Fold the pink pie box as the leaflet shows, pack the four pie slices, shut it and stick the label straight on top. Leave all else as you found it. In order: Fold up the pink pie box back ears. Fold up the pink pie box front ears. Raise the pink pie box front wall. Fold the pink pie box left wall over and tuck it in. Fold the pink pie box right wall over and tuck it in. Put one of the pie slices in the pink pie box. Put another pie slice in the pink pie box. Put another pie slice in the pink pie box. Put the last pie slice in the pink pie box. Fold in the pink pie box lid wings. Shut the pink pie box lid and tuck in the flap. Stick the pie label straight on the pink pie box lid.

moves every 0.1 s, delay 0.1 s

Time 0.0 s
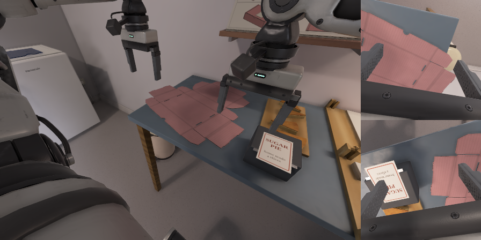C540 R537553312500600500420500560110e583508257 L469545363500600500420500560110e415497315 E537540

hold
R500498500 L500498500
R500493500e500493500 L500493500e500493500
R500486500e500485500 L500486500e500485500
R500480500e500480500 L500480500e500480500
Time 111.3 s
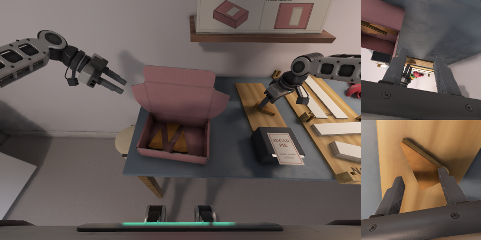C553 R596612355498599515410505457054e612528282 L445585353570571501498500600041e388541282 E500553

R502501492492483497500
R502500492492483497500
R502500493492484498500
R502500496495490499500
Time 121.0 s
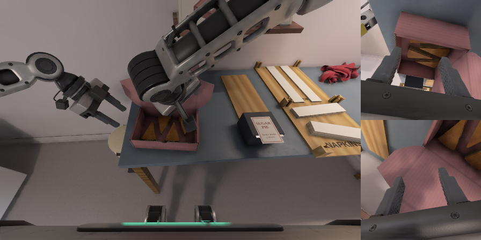C553 R505575326531575558432560458054e549495301 L448593322554584497506500600059e377538266 E500553

R496488508508486490500
R496488508508486490500
R496487508508486490500
R496487507508486490500
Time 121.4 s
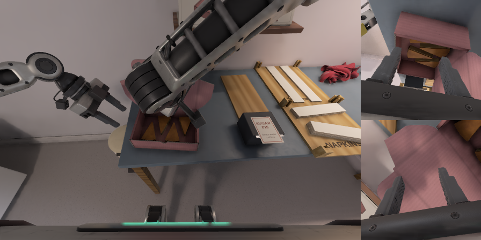C553 R503569330527563573452574453054e546491298 L448593322554584497506500600059e377538266 E500553

R495488507509486490500 L502502500
R495488507509486490500 L514514499
R495488508508486490500e493489490 L526525499
R495488510508486490500 L523526499
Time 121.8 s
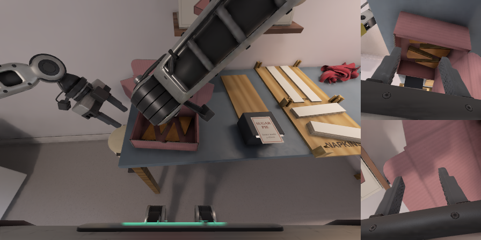C553 R502564333519549585475586456054e543487295 L450595322554584497506500600059e377539267 E500553

R496489514509487490500 L512521499
R497493522508490492500 L505517500
R499497529507493495500 L503515500
R500499521 L502510500
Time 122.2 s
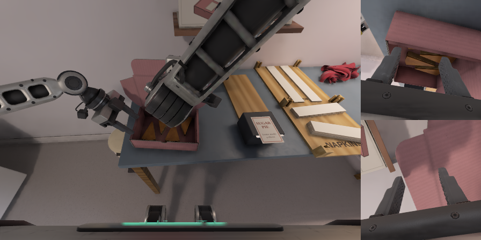C553 R500559340508536593495593464054e542484293 L457604322554584497506500600059e380543271 E500553

R500500507501499499500
hold
hold
R501506508e504508507
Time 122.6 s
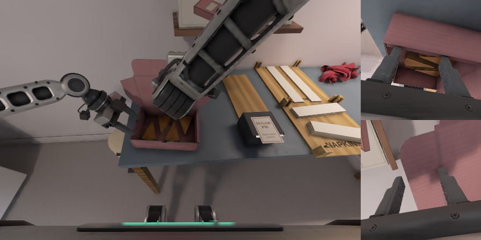C553 R500559345506533594498595467054e542485294 L458605322555584497506500600059e381543271 E500553

R501511514501500500500e508518514
R502509516508500500500e505528518
R501504513516500500500e500533518
R501503505519500499500e493534515
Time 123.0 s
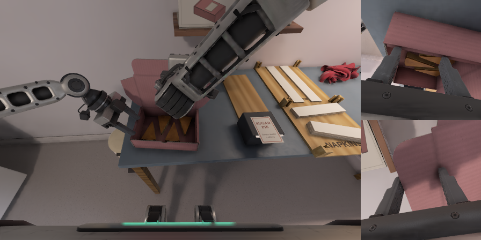C553 R500562349506528596498596472054e544492298 L457605322555584497506500600059e380544271 E500553

R500504497517500499500
R499509480503500500500
R498516466488500501500
R498525461480500501500
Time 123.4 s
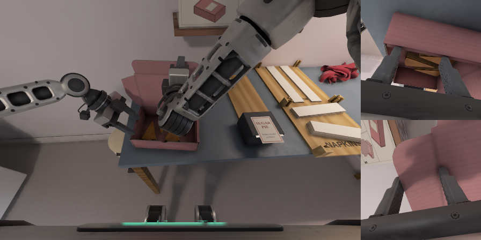C553 R500562347506507600499600493055e541502303 L458605322555584497506500600059e381543272 E500553

R498533464477500500500
R499533474476500500500e509505503
R499524484478500501500e514499502
R499519491478500502500
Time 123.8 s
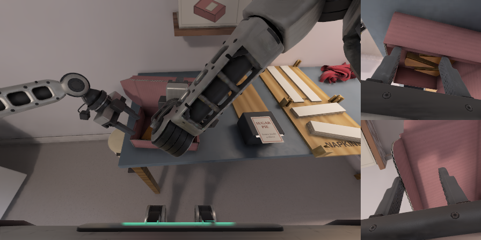C553 R499571332506534594498594466054e543503303 L458605322555584497506500600059e380543272 E500553

R500517496478500502500
R500514500478500501500
R500513501478500501500
R500513499479500502500
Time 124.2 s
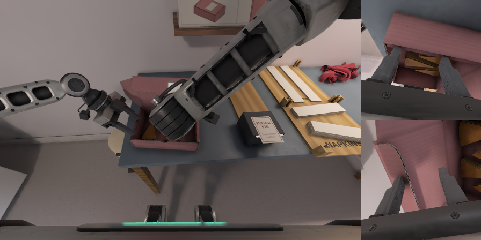C553 R499577330505560579496580440054e552503304 L458605322555584497506500600059e381543272 E500553

R500511497479500501500
R500496497478500501500
R500478497478500501500
R501467500479500501500
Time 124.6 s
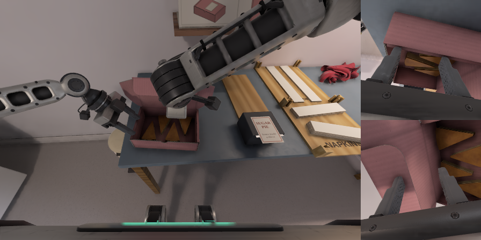C553 R499579329504581558495558419054e561503304 L458605322555584497506500600059e381543272 E500553

R500463504479500501500
R500463508480500502500e509492495
R500467509481500502500
R500479506488500501500
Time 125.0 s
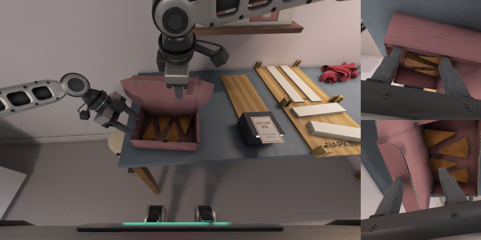C553 R499564330502595531494531405054e568499302 L458605322555584497506500600059e380543271 E500553

hold
hold
hold
hold
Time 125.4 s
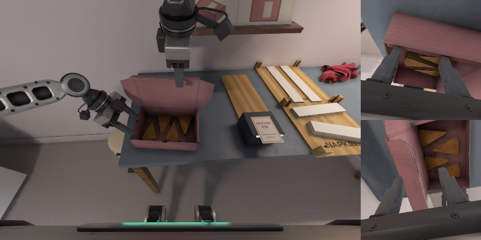C553 R499558331502598521494521402054e568499301 L458605322555584497506500600059e381543271 E500553

hold
R499501502
hold
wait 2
R518501503499501508482 L499497500500500500476
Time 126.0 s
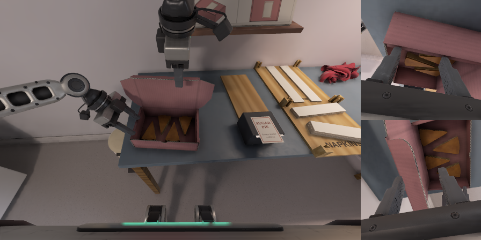C553 R499559332502598521494521402054e567499302 L458605322555584497506500600059e381543271 E500553

R536501505498502516500 L497487502500499500500
R546500506498502520500 L493480512500497498500
R544500505498502519500e566522473 L486478522500496495500
R540503506498502519500e557524470 L481481527500495493500
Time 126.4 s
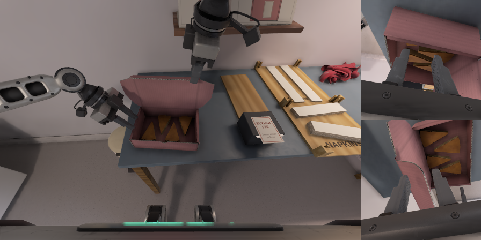C553 R511559333483597519488517402036e587505297 L456600324556583498504500600035e379542270 E500553

R537509507498502519500e549529469 L480482528500495493500
R530520508498502519500e537531473 L481482529500494494500
R522530511498502519500 L481482529501494494500
R517537513498502519500 L481483529501494493500
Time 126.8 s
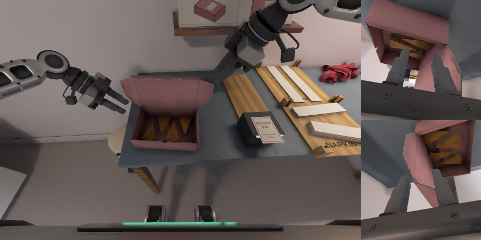C553 R527563336457589517481510402036e609517284 L448592336564577502496500600035e380541271 E500553

R514539512498502518500 L484484527500495493500
R505536511498501515500 L499489518500497496500e505498508
R494531509499501512500 L513494509500498498500e505498508
R481522506 L520498503e504499506
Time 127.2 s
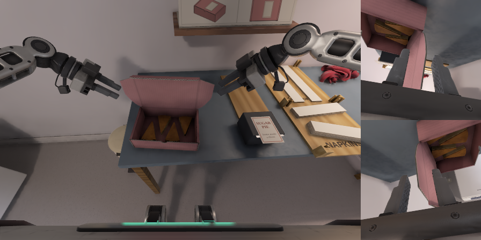C553 R532579341436575516477501403036e615530278 L443585346570571507490500599035e382541274 E500553

R475514503500500502500 L520500500
R483506501 L513501499
hold
R500500500
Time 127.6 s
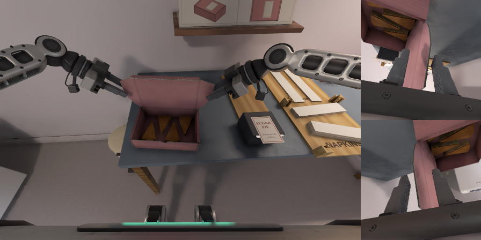C553 R524585343431571516477500403036e611535282 L450585347570571508489500599035e383541276 E500553

hold
R499500500500501500471 L499500499500499500471
R499499496500504500500 L499500497500496500500
R499499492500508500500 L500500493500492500500
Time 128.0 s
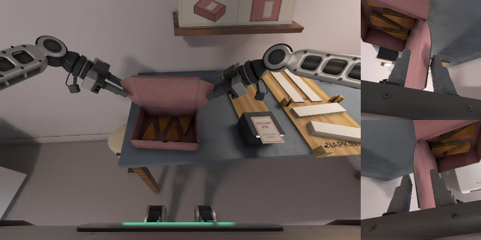C553 R524585343431571516476500403014e611535282 L450585347570571508488500599017e383541276 E500553

R498499492500514500500e507487493 L500501492500487500497
R498499494500518500500e505486494 L501501493500483500500
R497499494500520500500 L502501494500480500504
R497500494500520500500 L502501494500480501500
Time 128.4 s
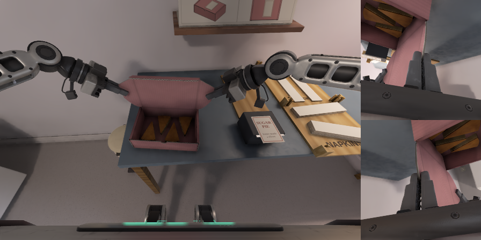C553 R524585340436571529459500409004e614530280 L450585344568570521471500596002e379539270 E500553

R496500495500520500500 L503501494499480501500
R496499496500520500500 L503501495499480500500
R495499496500520500500 L504501495499480500500
R495500497500521500500 L505501495500480500500
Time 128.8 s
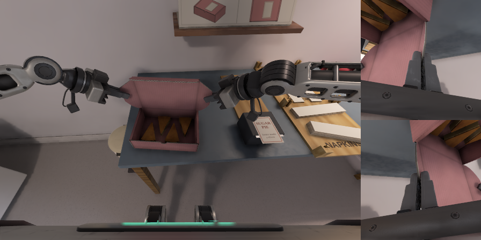C553 R522586337447571546434500425004e614530279 L451585342558571540443500582003e375537263 E500553

R495500497500521500500 L505501495500481500500
R494499498500520501500 L505501496499481499500
R494499498500520501500 L505501497499480499500
R495499498500519500500e480507519 L506501497500481500500
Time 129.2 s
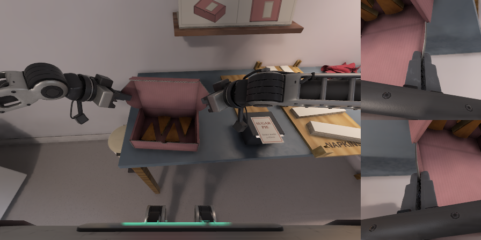C553 R520586336463571560415500447004e609536284 L453585339544571555422500563003e375537262 E500553

R497500499500512500500e486502513 L504501499500488500500
hold
R500500501500501500500
L500501500
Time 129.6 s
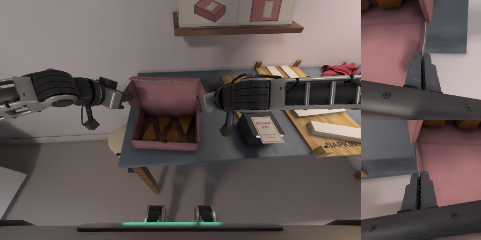C553 R519585335474571566407500463004e604537289 L455585339534570563412500548003e376539265 E500553

R500499500500500500539 L500501500500500500539
hold
hold
hold
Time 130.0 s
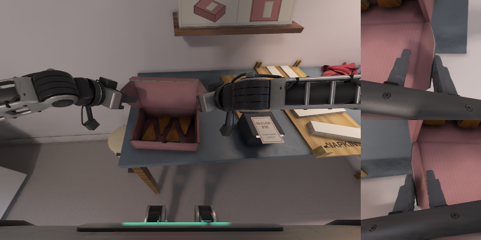C553 R519585335474571566407500463034e604537289 L455585339534571562412500548042e376539265 E500553

R503501498500501500500 L497500499
R518501489500503500500 L480500492500497500500
R535501483500506500500 L463500487500494500500
R542500493500508500500 L458499499500492500500
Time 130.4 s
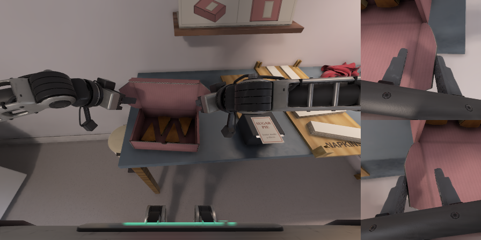C553 R522585333475571566406500465043e606537287 L451585337533571563411500546042e375538261 E500553

R538500511500508500500 L464499516500492500500
R522501523501508500500 L480501526501492500500
R507501525503507499500e493500509 L496501525503493500500
R499500516503504499500e491500511 L503500515503495500500
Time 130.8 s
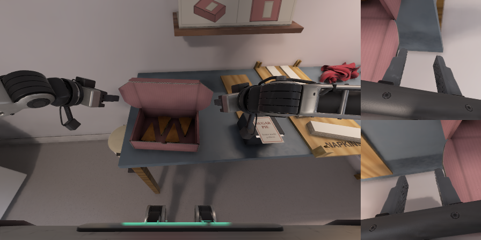C553 R537585336483570569403500477043e615537278 L437585342525570567407500536042e372536255 E500553

hold
hold
L500500500
hold
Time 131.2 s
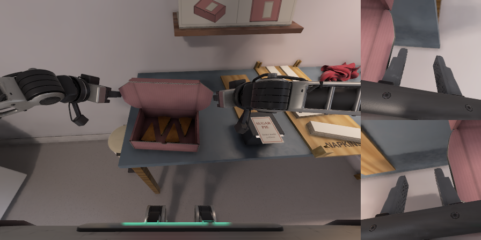C553 R536585340486569572402501480043e612537281 L438585345522568570405499531042e373538258 E500553

hold
hold
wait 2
R495500498 L505500498
R490500496 L510500495e501499504
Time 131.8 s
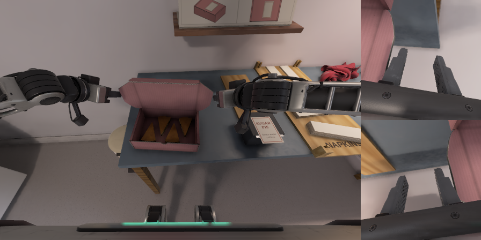C553 R536585340486569572402501480043e613537281 L438585345522568570405499531042e374538258 E500553

R488500493 L511500491e501499503
R488500491 L511500489e500500501
R486500490500499500500 L512501488500501500500
R485501491501497500500 L514501489500503500500
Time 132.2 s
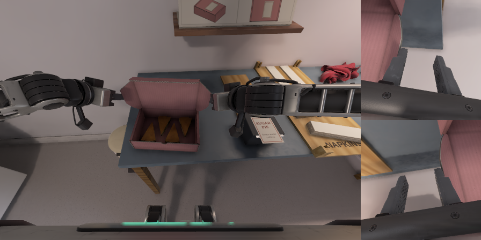C553 R531585336486568572402501480042e610538284 L442585342522568570405499531042e374538259 E500553

R484501494500491500500 L515502491500509500500
R483500497499484500500 L516501495499516500500
R486500502499481500500 L514501500498519501500
R489499504498480500500 L511500503498520501500
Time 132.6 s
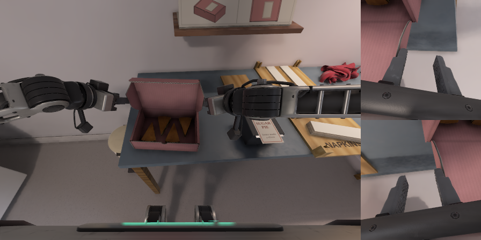C553 R525586334475569568407501464042e609538285 L449586338533569565412499547041e374538259 E500553

R493499505498480499500e508487493 L508500504499520500500
R495499505499480500500e507486493 L505500505499520500500
R496500505499480500500 L504500506499520501500
R496500506499480500500 L505500506499520501500
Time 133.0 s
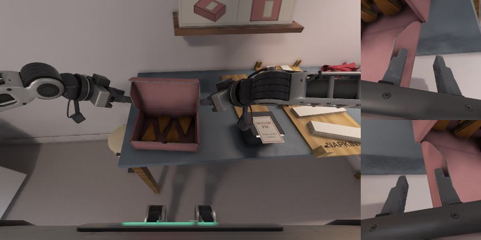C553 R522585336457571556421501438043e612533282 L451585340550570551429499570042e374536261 E500553

R496500505499480500500 L506500505499520500500
R496500504499480500500 L505500504499520500500
R495500504500480500500 L505500503500520500500e507502514
R495500504500481500500 L506500502500520500500
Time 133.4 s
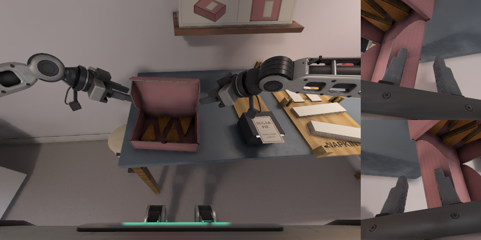C553 R521585338442571540443500418043e613528281 L453585343562571533453500588042e377537266 E500553

R495500504500481500500 L507500502500520500500
R494501503500480500500 L507500502500520500500
R494501502500480500500 L506500502500519500500
R494501502500480500500 L506500502500519500500
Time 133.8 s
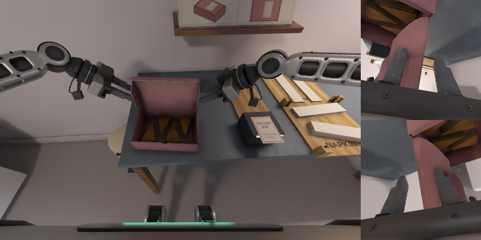C553 R519585340433571522469500405043e610528284 L456585344569571513481500598042e381539273 E500553

R494501501500480500500 L506501501500520500500
R494501500500481500500 L506501500500519500500
R495500499500488500500 L504501499500512500500
R497500498500495500500
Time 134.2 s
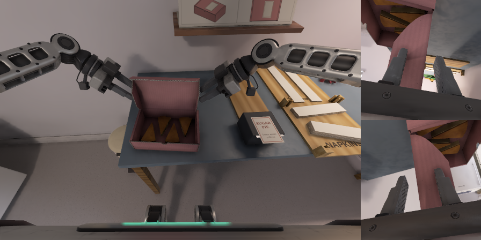C553 R517585341429571503496500400043e606534288 L458585344571570494508500600042e387541281 E500553

hold
hold
R496502499500492500500 L503502500500507501500
R494503499501484499500 L506502499501516501500e516499517
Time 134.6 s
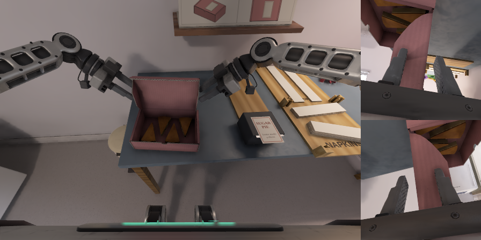C553 R516585341429571501499500400043e605534289 L458585344571570492511500599042e388541283 E500553

R493504498503481499500 L508503498504519500500e516499516
R493503495506482499500 L506504495507518500500
R493504490511486498500 L504505491511514501500
R494506487515490497500e506496496 L503506488515509501500
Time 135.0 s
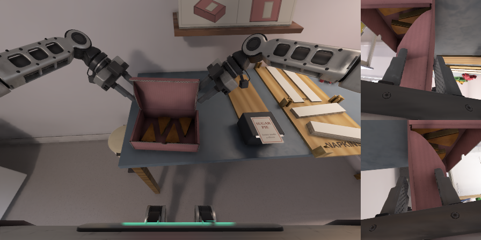C553 R513586340432572488525507403043e599537293 L461586343567572480537492593042e394542288 E500553

R497507485518495497500e512495491 L502507486518505501500
R498508486519498498500e515495488 L501508486519502500500
R498509487519500499500 L501509486520500499500
R499510487520500499500 L500510487520500499500
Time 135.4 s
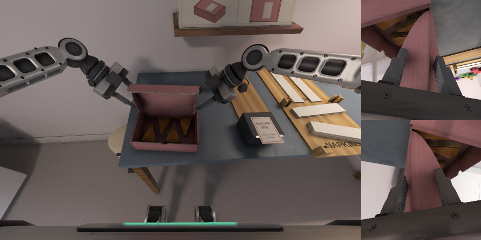C553 R512589334435576503532532411043e604535290 L461589337565576495543468585042e387542281 E500553

R499509488520500499500 L499510488519500499500
R500510489519500498500 L499511489519500499500
R500511490519500498500 L499512490519500499500
R500512490519500499500 L498513490519500499500
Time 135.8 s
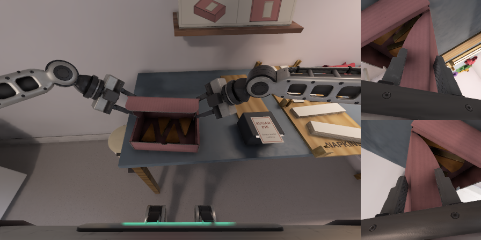C553 R512592330436572526533556424043e609534285 L461592332567572518542444571042e379543269 E500553

R500513491519500499500 L498513490519500499500
R501512492518500498500 L497513491519500500500
R502510494517500494500 L496511493517500503500
R503508496515500491500 L496508495515500507500
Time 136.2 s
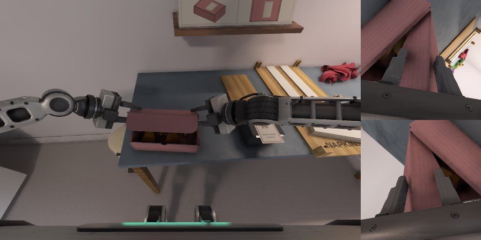C553 R512597325437564545535574443043e613542279 L460597328567564538542425552042e375543259 E500553

R503506497513499488500 L497506496513501511500
R502505498511499487500 L497505497511501512500
R501503499506500491500 L498504499507501508500
hold
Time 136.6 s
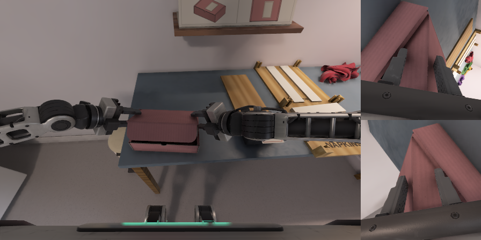C553 R513599324448564556548576457043e611548279 L459599327558565549553424537042e374543256 E500553

R500501501500500499500 L500501501500500501500
hold
hold
R500505500 L499493501500500500533
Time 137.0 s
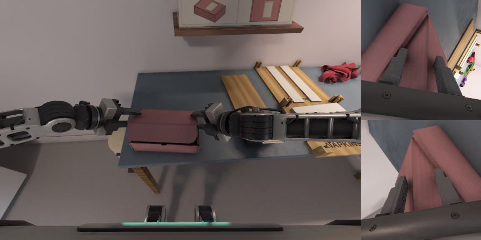C553 R513599324449565556549576457043e611548279 L459599327558565549554424536042e374543255 E500553

R500510500 L497485499499499500500
R501514500 L495479490493495500500
R501515500 L493477481487490499500
R501515500 L495478478485488499500
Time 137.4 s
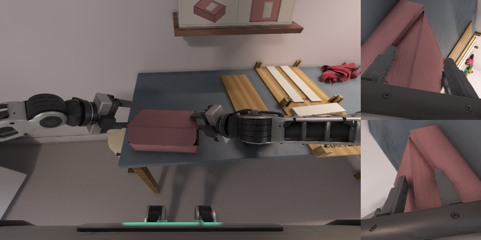C553 R513601324448564557549577459042e611550279 L457592324555568548552427544075e373541254 E500553

L500481479485488499500
L509485482484488499500
L517489484484488499500e506501521
L523492485484489499500
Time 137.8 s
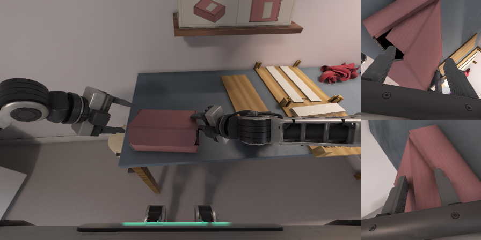C553 R513601324447563557549577459042e611550279 L459585315548578541540439568075e372537252 E500553

L526495486484489499500
L532500490484488499500
L539506494484488499500
L545511498484488499500
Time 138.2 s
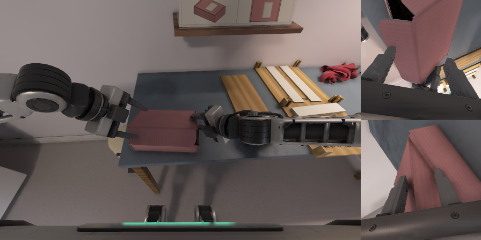C553 R513601324448563557549577459042e611550279 L471583309543585529526457586075e378540268 E500553

L548514500485488499500
L549515501485488499500e548515544
L547515500485488499500
L529509500491493499500
